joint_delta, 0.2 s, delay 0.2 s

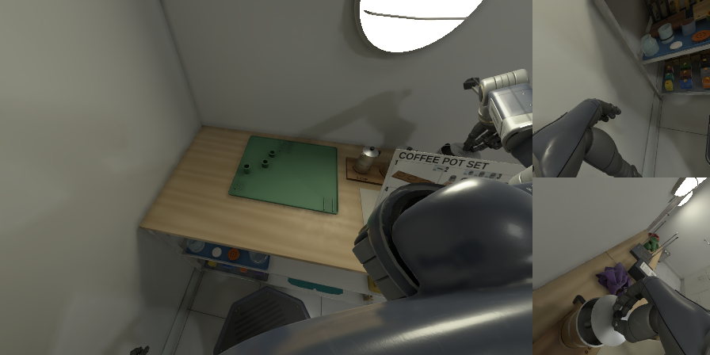R joints 90 91 -92 41 57 -74 68, 240 -837 1012, 0 0 -100, -39 -92 0, 7, tips 14 36 124, 24 58 126, 6 58 125, -10 42 56, -22 42 51. L joints -35 -55 21 77 14 9 19, 140 362 602, 0 0 -100, -100 -10 0, 96, tips 15 12 123, 21 -106 124, 4 -106 125, -13 -107 122, -28 -104 102. Torso joints 601. Base. Camera 98 -32 1454, 55 -25 -80, -41 -91 0

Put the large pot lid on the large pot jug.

R495498500498498499503493t503514495i498492497m500494497r500500500l500500500 B500500500
